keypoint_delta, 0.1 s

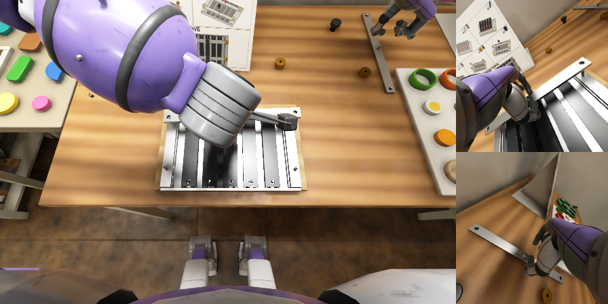R 409 388 467, 0 100 0, 100 0 -2, 15, tips 17 25 107, 17 68 108, 6 43 74, -10 40 66. L 12 384 230, 2 100 0, -2 0 -100, 9, tips 19 -30 107, 19 -62 108, 6 -45 63, -11 -43 56. Base. Head 0 69. Camera 434, 0 93 36, 100 0 0

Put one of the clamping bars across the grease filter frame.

R501514500495499500504499500t500500500i500500500m500500500r500499500 L501499502498501507497501489t501489495i502513493m500500500r500500500 B500500500
